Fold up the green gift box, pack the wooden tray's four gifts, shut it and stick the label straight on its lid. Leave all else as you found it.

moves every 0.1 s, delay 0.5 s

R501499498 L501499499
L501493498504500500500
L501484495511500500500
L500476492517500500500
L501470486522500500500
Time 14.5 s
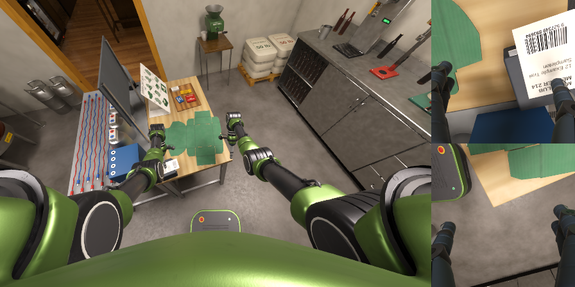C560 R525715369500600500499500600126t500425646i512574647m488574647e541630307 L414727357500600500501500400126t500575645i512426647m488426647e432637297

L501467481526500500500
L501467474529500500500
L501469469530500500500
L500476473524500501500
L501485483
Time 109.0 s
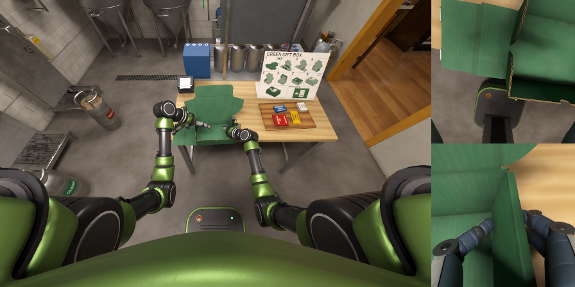C560 R524686393502562578600494502022t500480646i512520646m488519645e552651264 L464665369505599515598492516126t500603627i512399629m488399630e444647279

L476507502485477479500
L478507503485477479500
L482507505486477478500
L486506507486477478500
L491506509486478478500
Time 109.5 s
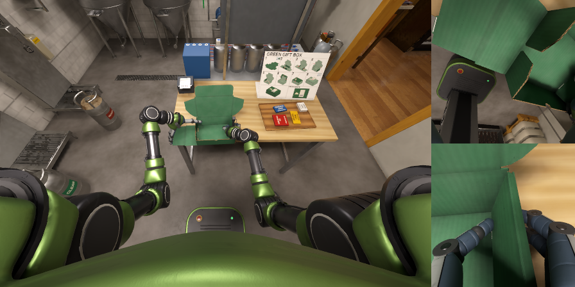C560 R524686393502562578600494502022t500480646i512520646m488519645e552651264 L455670368535594500579471554126t500603627i512399629m488399630e438648277

L496506511486478478500
L503506512486478477500
L507505514487478477500
L512505515487478476500
L516505515488479477500
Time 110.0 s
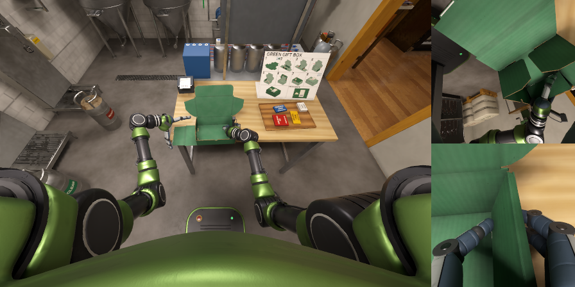C560 R524686393502562578600494502022t500480646i512520646m488519645e552651264 L448672370563578497546466582126t500603627i512399629m488399630e433647276

L522509512491485484500
L527512508494491491500
L530514505496495497500
L531514503496497499500
L529513502497498500500
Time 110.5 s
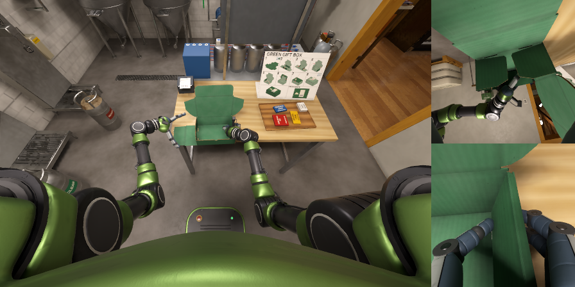C560 R524686393502562578600494502022t500480646i512520646m488519645e552651264 L451674376583556506511473596126t500603627i512399629m488399630e433648275

L526511502497498500500
L521508502
L517506502
L512504501499499500500
L509503500
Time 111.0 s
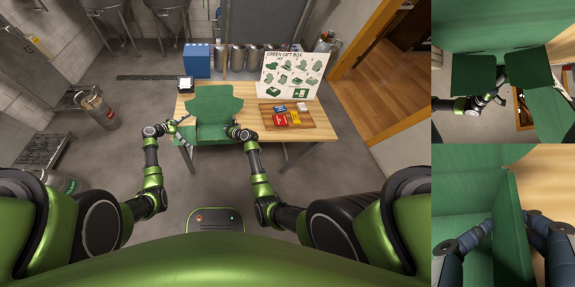C560 R524686393502562578600494502022t500480646i512520646m488519645e552651264 L462679379588547511497482598126t500603627i512399629m488399630e436649273

hold
L503500500
hold
hold
hold
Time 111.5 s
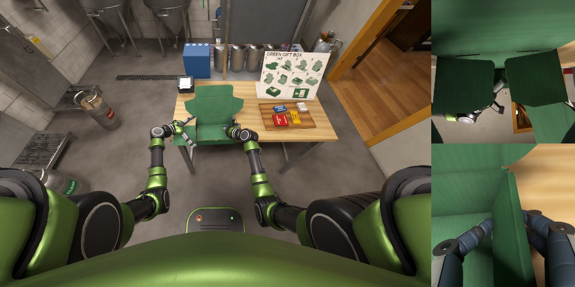C560 R524686393502562578600494502022t500480646i512520646m488519645e552651264 L470682380587547512495485599126t500603627i512399629m488399630e439649272

Lt500495503i500505503m500505503
Lt500487509i500513508m500513508
Lt500487509i500513508m500513508
Lt500488509i500512508m500512508
Lt500501499i500498498m500499500
Lt500499500i500499499m500502501
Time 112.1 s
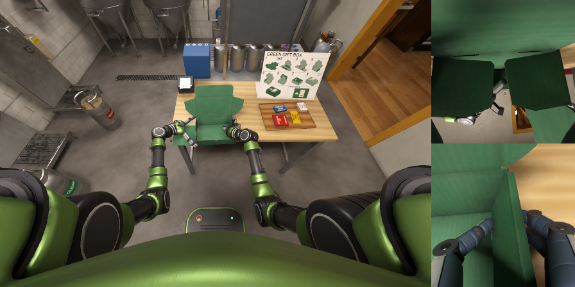C560 R524686393502562578600494502022t500480646i512520646m488519645e552651264 L471682381587547512495485599126t500602628i512400630m488400630e439649272

Lt500495503i500502501m500506503
hold
Lt500490505i500508504m500510505
Lt500490505i500508504m500511506
Li500508504m500511506
Ri500476489m500479490
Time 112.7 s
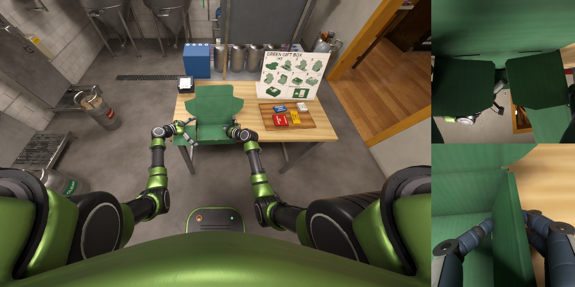C560 R524686393502562578600494502022t500481646i512520646m488519645e552651264 L471682381587547512495485599126t500593634i512409636m488407634e439649272

Lt500495503
hold
hold
Rt500517494i500482492m500484493 Li500506504
Rt500513496i500486495m500488496 Lm500509505
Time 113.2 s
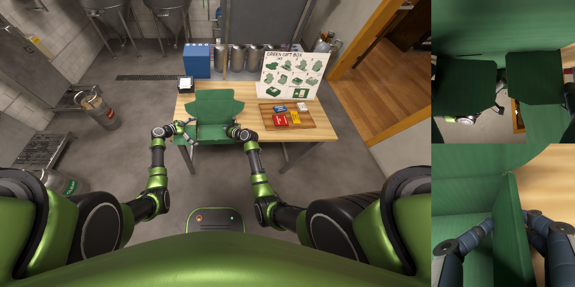C560 R524686393503562578600494502021t500481646i512520646m488519645e552651264 L470682381587547512495484599126t500587637i512412637m488410636e439649272

Rt500510497i500489496m500492497 Lt500496502
Rt500508498i500491497m500494498 Li500507503
Rt500507498i500493498m500495499
Rt500506498i500493498m500496499 Li500506503
Rt500505499i500494499
Ri500494499m500497500 Lt500495503
Rt500504499i500495499
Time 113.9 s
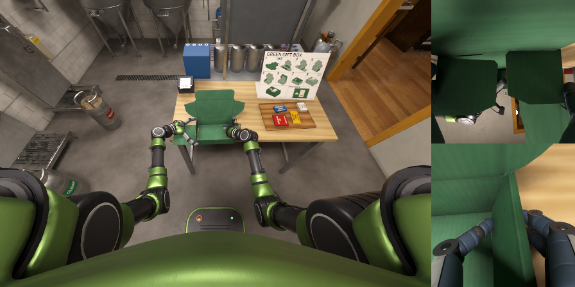C560 R524686393502562578600494502023t500480646i512521646m488520646e552651264 L470682381587547511496484599126t500588637i512413638m488412637e439649272

hold
Rm500497499 Lt500489506i500511505m500513506
Lt500481508i500516507m500519508
Ri500495499 Lt500481508i500517507
Lt500481508i500517507m500519508
L502500499
hold
Li500517507
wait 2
R500500499496500500500
R500500499491500500500
R500499500487500499500
R500499500485500499500
R500499500487500499500
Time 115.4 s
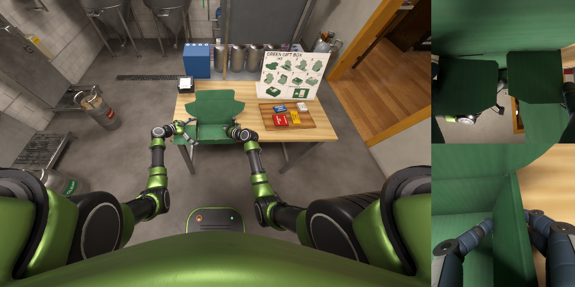C560 R524686393502562578600494502025t500480646i512523647m488522646e552651264 L470682381587547511496484599126t500586638i512415639m488413638e439649272

R500499499490500500500 Li500518507m500520509
R500500499494500500500
hold
hold
hold
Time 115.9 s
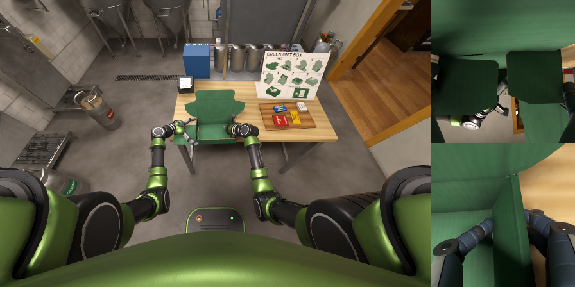C560 R524686393503573568600494503025t500480646i512523647m488522646e551650270 L470682380587547511495484599126t500586638i512415639m488413638e439649272

Rt500499500i500499500m500499500
Ri500499500m500500501
Ri500499500m500499500
Rt500499500i500499500m500499500
Li500517507m500515506
Rm500499499
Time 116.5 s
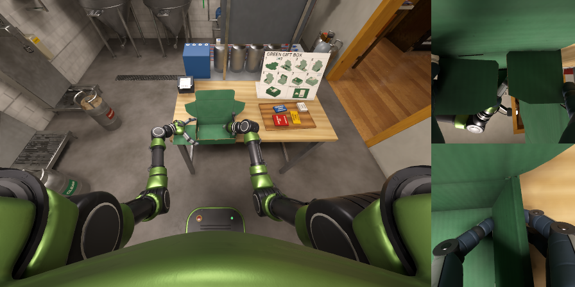C560 R524686393503577564600494503025t500480646i512523647m488522646e551649272 L470682380587547511496484599126t500586638i512415639m488413638e439649272

Rt500499499
Lt500483507
hold
hold
hold
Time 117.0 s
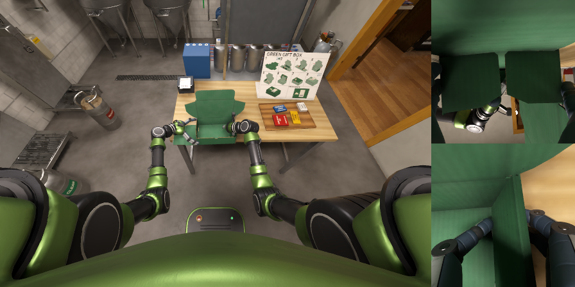C560 R524686393503577564600494503029t500478646i512524648m488523647e551649272 L470682380587547511496485599126t500584639i512417640m488417640e439649272

Rt500508497i500491497m500493498
Rt500517494i500483495m500486496
R501499500500499500500t500524490i500478492m500481493 Li500518507m500514506
R502499500t500517493i500478492m500481494
Rt500511496i500477491m500480493
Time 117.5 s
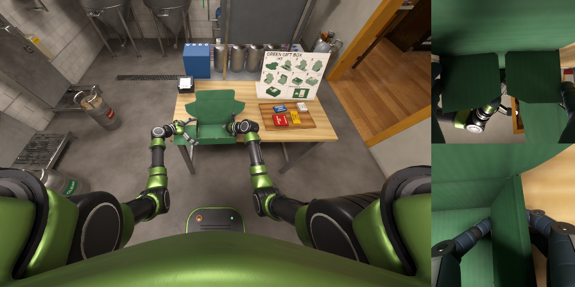C560 R524686393503577564600494503030t500477645i512524648m488524647e551649272 L470682380587547511496485599126t500584639i512417640m488417640e439649272

R500499499t500505499i500479492m500482493
R500498499501499500500
R501498499t500507498m500484494
hold
R501498500500499500500
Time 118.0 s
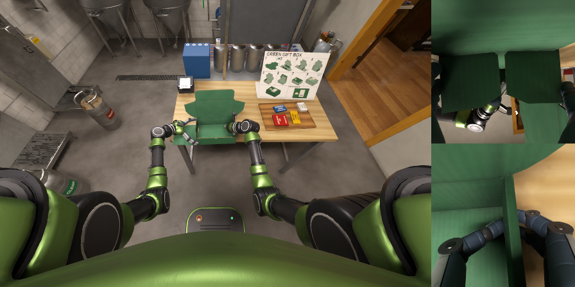C560 R525686393502577564600493504004t500494639i512516645m488515645e551649272 L470682380587548511495485599126t500584639i512417640m488417640e439649272

Li500519507
R500499500
hold
hold
R499497500503499500500t500505498i500485493m500488494 Lt500491504i500510504m500507503
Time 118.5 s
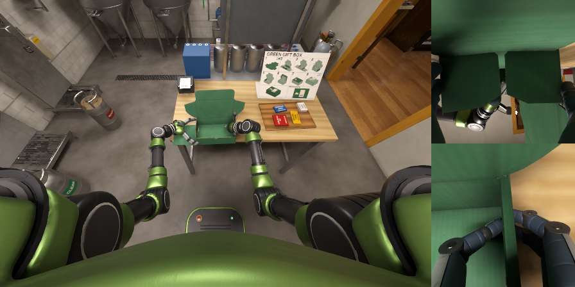C560 R526686393502577564600493505004t500493641i512514646m488513645e551649272 L470682380587547511495485599126t500584639i512417640m488417640e439649272

R499496500507499500500t500502499i500487494m500490495 Lt500499500i500499500m500499500
R499495500511499500500t500501500i500488495m500491496 Lt500502499i500498499m500498499
R499495499513499501500t500500501i500489496m500492497 Lt500502499i500498499m500498499
R500496498514499501500t500500501i500491496m500493497
R501498498513499501500t500502500i500490496m500493497 Lm500501500
Rt500504500i500491497m500493498 Li500501500
R501501499506499500500m500494498 Lt500498501
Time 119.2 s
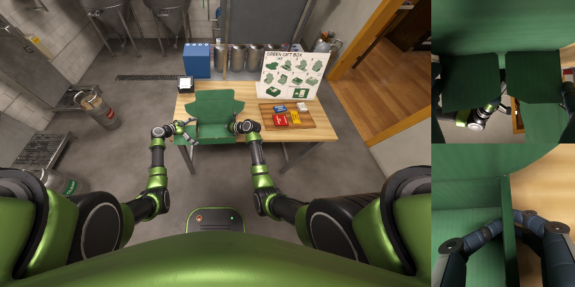C560 R526686394501574567600493506004t500492641i512514646m488513645e552650271 L470682380587547512495485599126t500586638i512416640m488416640e439649272

Li500502500m500503501
Rt500505499i500490497m500493498 Lt500496502m500504502
Lt500496502i500503501
Ri500490496 Lt500496502m500505502
Rt500505498 Lt500501500i500498500m500501501
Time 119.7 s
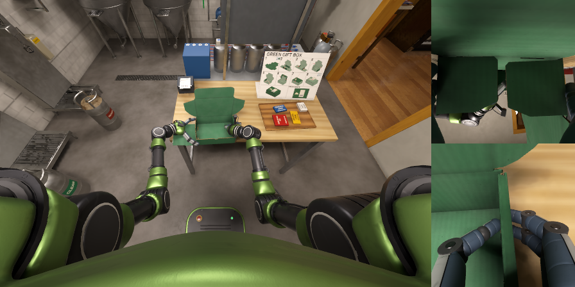C560 R526684394500564577600493506005t500490643i512512646m488511645e552651266 L471682381587547512495484599126t500589636i512413638m488412638e439649272

Lt500497502i500501501m500503502
Lt500492505i500505503m500506504
Lt500492504i500505502
Li500504502
Lt500496502i500502501m500505502
Lt500499501i500501501m500504502
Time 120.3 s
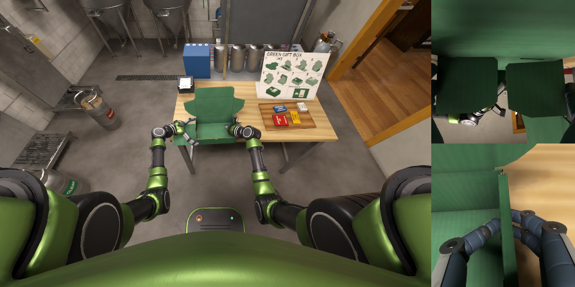C560 R526684394500563577600493506005t500490644i512512646m488511645e552651266 L471682381587547512495484599126t500589636i512413637m488412637e439649272

hold
Li500501501
Lt500498501m500503502
R500503500i500491496 Lt500499500i500499500m500502501
R500505500t500504499m500494498 Lt500501500m500501501
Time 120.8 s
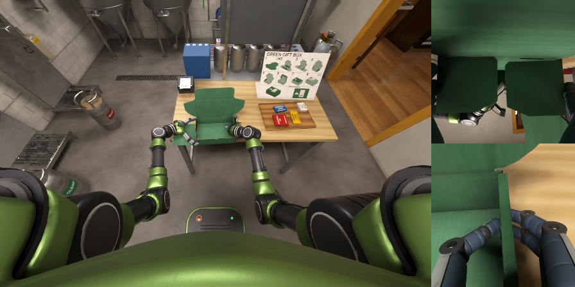C560 R526684394500563577600493506005t500490644i512512646m488511645e552651266 L471682381587547512495484599126t500587637i512414638m488412638e439649272

R500508500t500503499i500492497m500495498 Li500499499
R500511500 Lt500499501
R501513499
R501515499t500503499i500492497 Li500501501
R501515499t500502499m500496498 Li500500501
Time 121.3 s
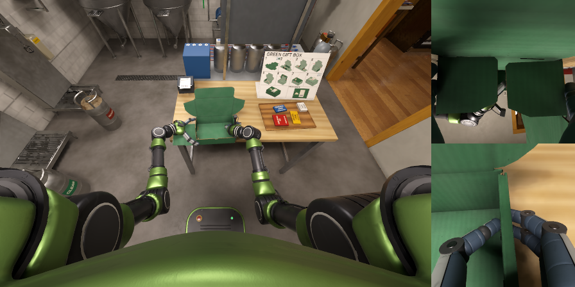C560 R526684394500563577600493506005t500490644i512512646m488511645e552651266 L471682381587547512495485599126t500589636i512412638m488412637e439649272

R501515498t500505498i500493497m500497499
R501516498 Lt500501500
R502515498
R503514498 Li500501500
Lt500499500
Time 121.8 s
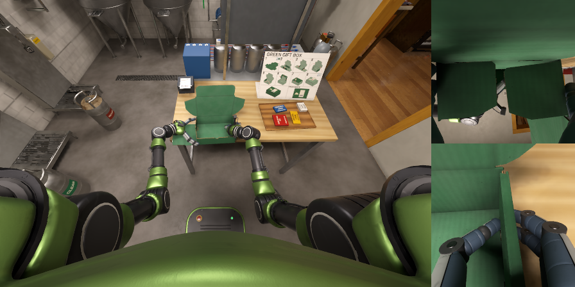C560 R526686395501564577600492505005t500490644i512513647m488511645e552651267 L471682381587547512495485599126t500589636i512412637m488411637e439649273

Lm500502501
hold
hold
hold
R502508498500497502500t500502499i500493498
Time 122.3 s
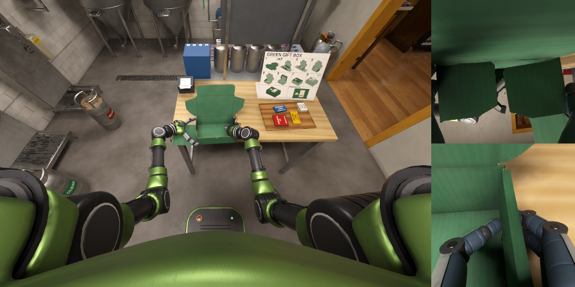C559 R526687395503564577600491504005t500491643i512514647m488513645e552651267 L471682381587547512495485599126t500590636i512411637m488411637e439649273

R502505498497497502500m500497499 Li500501500m500501500
R502502499493497502500t500501499i500494498 Lt500501499i500499499m500499499
R502499499491498502500t500501500m500497500 Lt500503498i500498498m500498498
R502498499490498502500m500498500 Lt500504497i500496498m500496498
R502498499492498501500t500501500i500494498 L500500499501501500500t500505496i500495497m500495497
R502499499494498501500i500495498m500496499 L500499499t500507496i500492496m500491495
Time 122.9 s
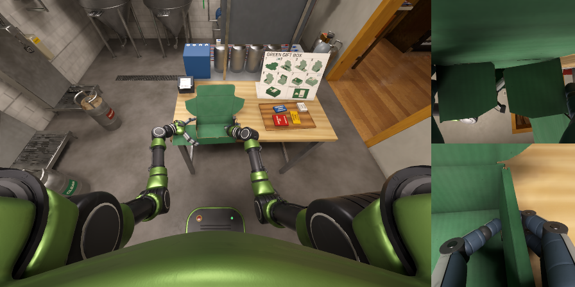C559 R526687395503564577600491503005t500491643i512513647m488512645e552651267 L471682381587547512495485599126t500590636i512411637m488411637e439649273

Lt500506496i500493495m500493495
Rt500499500i500498499m500498499 Li500496498m500497498
R500499499i500499500 Li500500499
R500499499500500501500t500501500 Li500501500
hold
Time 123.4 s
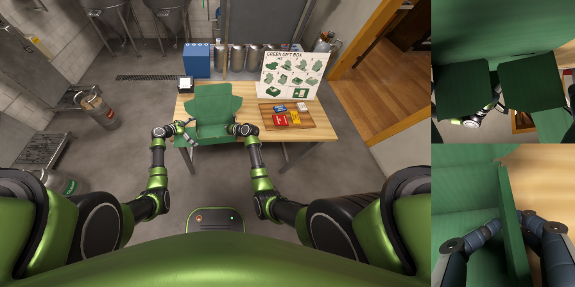C560 R526687394503571570600492505006t500490644i512513647m488514646e552650270 L471682380587547512495485599126t500594633i512406633m488405633e439649272

Lm500501501
hold
hold
R500499498
L500500498
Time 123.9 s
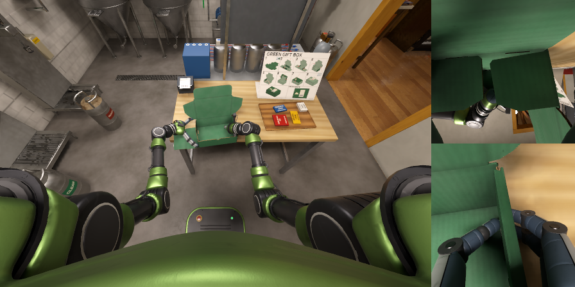C560 R526687394501573568600493506008t500488644i512513646m488513646e552650271 L471682380588547511495485599126t500598630i512403632m488400630e439649272

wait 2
L500499499
hold
Rt500502499
Rt500506498i500496499m500495499 L498499499t500505496i500494496m500497497
Rt500511495i500491497m500491497 L495498497
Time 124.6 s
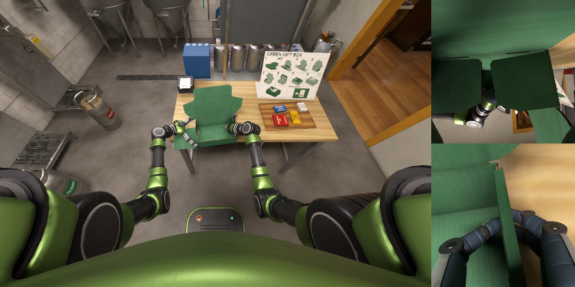C560 R526687394501573568600493506007t500489644i512513647m488513646e552650271 L471682380588547511495485599126t500598630i512404632m488401631e439649272

Rt500514493i500489496m500488495 L492497496t500504497m500497498
R500499499500501500500i500489496m500488495 L491497495
R500499499500502500500i500489496m500488495 L492497496
R500499499500502500500t500513494
R500499499500502500500
R500499500500502500500
hold
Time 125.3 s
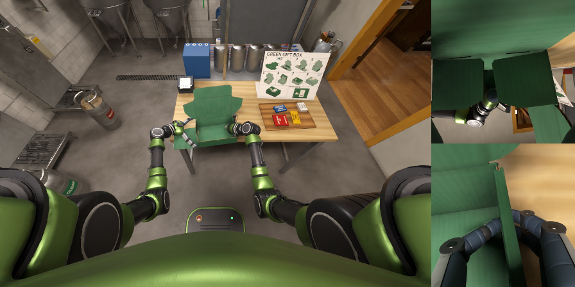C560 R526687394501573568600493506004t500491643i512512646m488512646e552650270 L469682380587547512495485599126t500602627i512399629m488399629e439649271

hold
R500499499
Rt500515492i500488495m500486494
Rt500517491i500486494m500484493
Rt500516492i500487495
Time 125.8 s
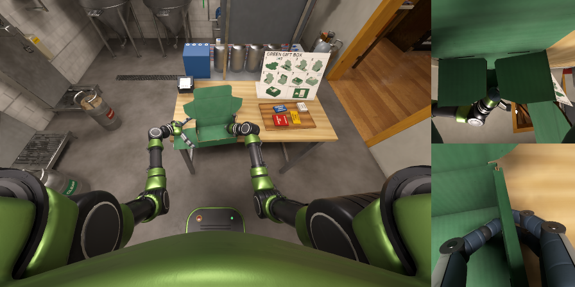C560 R526687394503573568600493503004t500491643i512511646m488512646e551650270 L467681379588547511495485599126t500603627i512399629m488397629e438649271

Rt500513494i500490496m500487495 L501500498
L506500495501498500500
L511501491501496500500
L513501491501495499500
L512500494501495499500
L509500497501496499500
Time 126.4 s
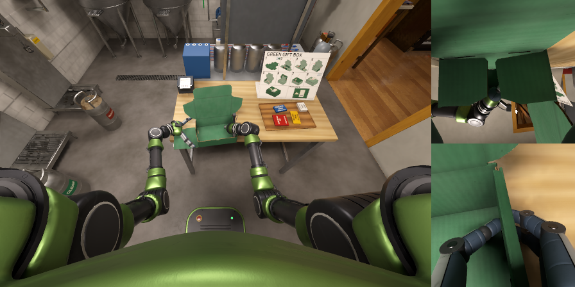C560 R526687394503573568600493503004t500491643i512511646m488512646e551650270 L467681379588547511495485599126t500603627i512399629m488397629e438649271

L506500499501497500500
hold
hold
hold
hold
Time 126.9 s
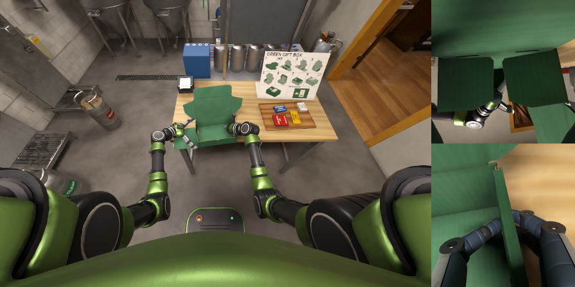C560 R526687394503573568600493503004t500491643i512511646m488512646e551650270 L471682377587546517490484598126t500603627i512399629m488397629e440651265

Lt500491507i500510506m500510506
Lt500487509i500513508m500514508
Lt500488508i500513508m500512507
Lt500490507i500511508m500511508
Lt500497502i500501501m500501500
Lt500493504i500504502m500503502
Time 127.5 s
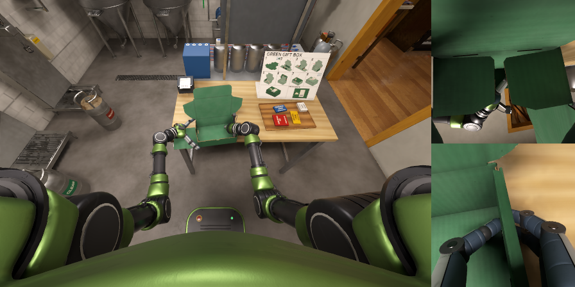C560 R526687394503573568600493503004t500491643i512511646m488512646e551650270 L472682377587546519488483598126t500603627i512399629m488397629e441651264

Rt500515493i500488496m500485493 Li500503501m500503501
Rt500513494i500490497m500486494 Lt500491506i500507504m500507504
Ri500490496 Lt500492505
Rt500515493i500488495m500484493
Rt500517491i500486494m500482492
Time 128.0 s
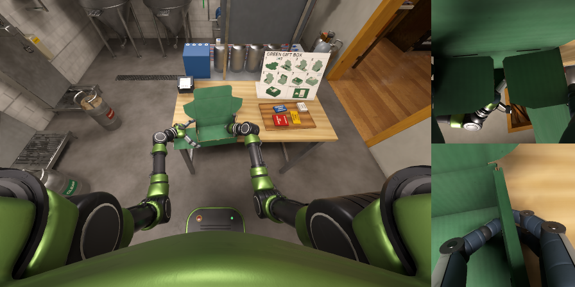C560 R526687394503573568600493503004t500491643i512511646m488512646e551650270 L472682377587546519488483598126t500592635i512410637m488409636e441651264

Rt500519489i500484493m500481490
Rt500519490
hold
Rt500518490m500481491 L501500501
R500499499500501500500 L500500502500502500500
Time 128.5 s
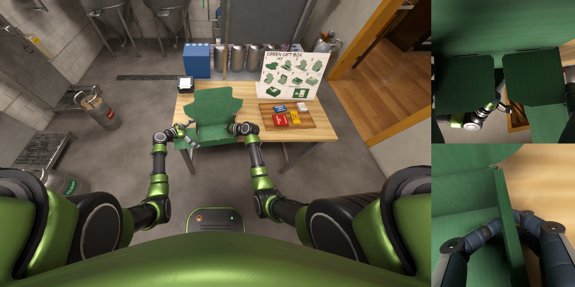C560 R526687394503573568600493503004t500491643i512511647m488512646e551650271 L472682377587546519488483598126t500589637i512411638m488410636e441651264

R500499499500502500500 L499500505500503500500t500495502i500506503m500506503
L499500508500505500500
R499499499500503501500 L498500511500506500500
R499499499500503501500 L497500513500506500500
R499499499500503500500 L497500513500506500500
R499499499500503500500 L497499512500506500500
L498499509
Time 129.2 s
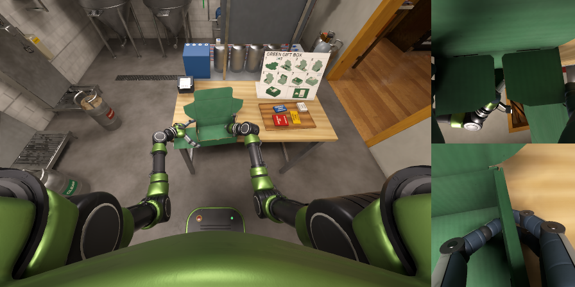C560 R526687394504573568600493502003t500491643i512511647m488512646e551650270 L472682378587546517490483598126t500589637i512412638m488411637e440651267

L499499505500503500500
hold
hold
hold
R500499498501497502500t500516492i500485494m500482492 Lt500496503m500506504
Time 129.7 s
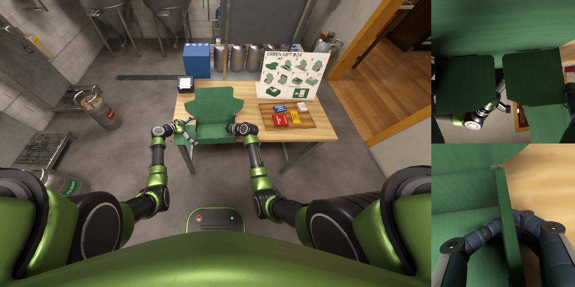C560 R526687394507573568600493497003t500491643i512511647m488512646e551650270 L470682383588546509498483599126t500588636i512412638m488411637e438648277

R501499498501495504500t500514493i500487495m500484493
R501498498502494505500t500512494i500489495m500486493
R501498499503494505500t500511495i500489496m500487494
R501499498505494504500t500510495i500489496
R501501498506496503500t500509496i500489496m500487494 Li500505503m500506503
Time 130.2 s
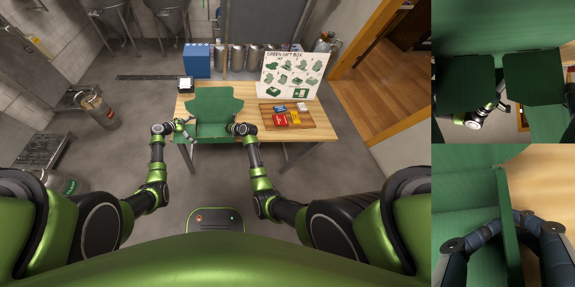C560 R526687394508573568600493496003t500491643i512512647m488512646e551650270 L470682384588546508500483599126t500588636i512412638m488411637e437647278

R501504498507496502500t500508496 Lm500507503
R500506499508497502500t500508497i500489496
R500508499507497502500t500507497m500487495
R500510499507496502500
Ri500487495m500490497
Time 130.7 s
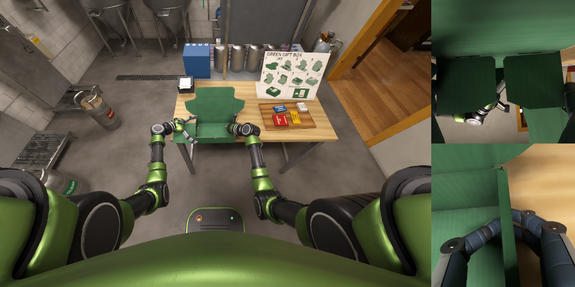C560 R526686394501571571600497501004t500492643i512513647m488513646e552650269 L470682384588546508500483599126t500588637i512413638m488411637e438647278

R501510499506496502500
hold
Ri500488495
hold
hold
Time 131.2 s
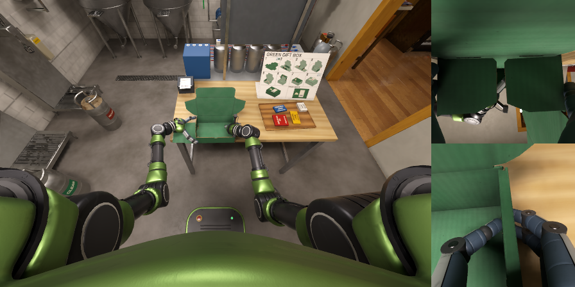C559 R526686395502568573600496501005t500492643i512514647m488513646e552651269 L470682384588546508500483599126t500588638i512414639m488412638e438647279

R500511499t500506497m500491497
R500513499i500489496
R500515499t500505498m500492497
R500517499
R500518499i500490496
R501518499t500505498
R501516499m500493498
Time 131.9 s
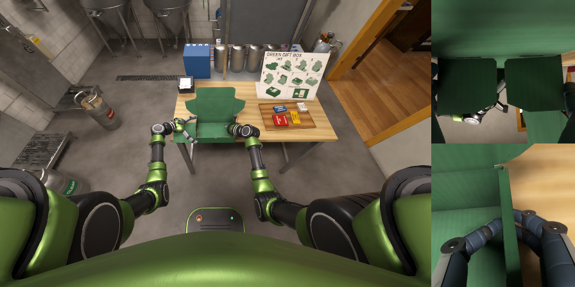C559 R526686395503569573600496500005t500492643i512514647m488513646e552651269 L470682384588546508500483599126t500588638i512414639m488412638e438647279

hold
hold
R501512499503496505500t500503499i500491497m500494499
R501508499501496505500t500502499i500492497m500495499
R501504499499496505500t500501500i500493498m500496500
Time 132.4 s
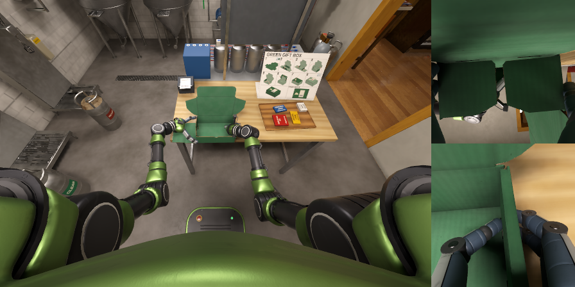C559 R526687395503568573600495500005t500492643i512514647m488513646e552651270 L471682384589546507500484599126t500587638i512414639m488412637e438647280

R501501499497496505500
R501499499496496505500t500500499i500494498m500497500 Lt500497502m500508504
R501498499496497505500t500500499 Lt500496502i500504502
Ri500494498 Lt500497501i500503501m500506503
R500499498499498503500
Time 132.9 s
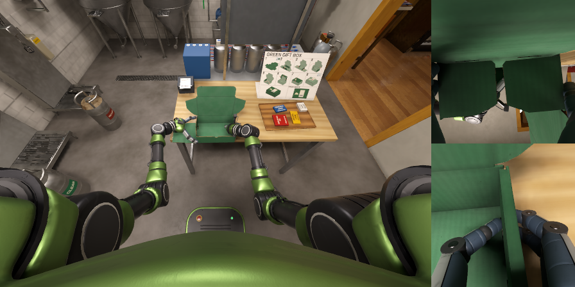C559 R526687395502570572600496500005t500491644i512514647m488513646e552650270 L470682384589546507500484599126t500587638i512414639m488412637e438647279

Rt500500501i500495499
hold
hold
hold
Rt500504498i500493498m500494498 L502500498501499500500
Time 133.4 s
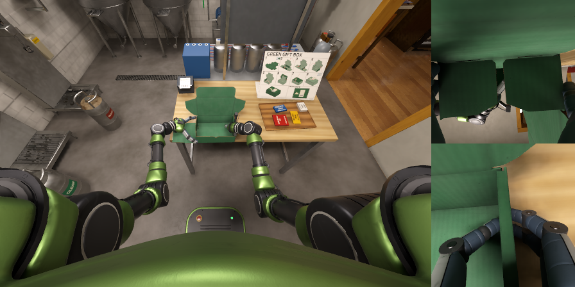C560 R526686394498574567600500503007t500490644i512514647m488514647e552650271 L470682384588546507500484599126t500586638i512414639m488413638e437647278

R500501498500499500500t500508496i500490496m500491496 L502501496501498500500
R500501498500498500500t500510495i500488495m500489495 L503502495500497500500
R500501498500497500500 L503503494500497500500
R500501499500497500500 L503503494500497500500
R499501499500497500500 L503503495t500498502
L502502496501498500500
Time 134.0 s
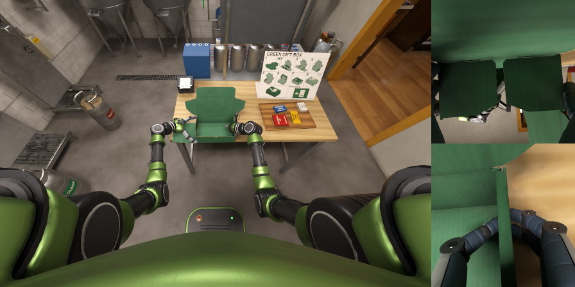C560 R526686394496574567600502504007t500489645i512514648m488514647e552650271 L470682383588546507500483599126t500587638i512414639m488413638e437647278

L502501498
hold
hold
Rt500511495i500487495m500487495 Lt500498501i500502501m500504502
Rt500517491i500481492m500482492 Lt500499500i500501500m500501501
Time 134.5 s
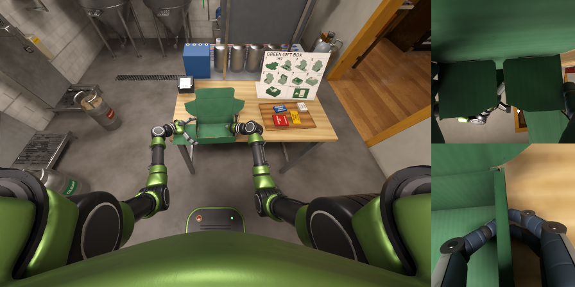C560 R526687394494574567600501507005t500491643i512513647m488513646e553650272 L470683382588546510497484599126t500587638i512414639m488413638e438649274

Rt500518490m500481491 Lt500501499i500499499m500499499
Ri500480491 Lt500502498i500498498m500498498
R500500498 Lt500504497i500497498m500497498
Lt500505497i500496498m500496498
Lt500514491i500486492m500488494
Li500486492m500489493
Li500491494m500493496
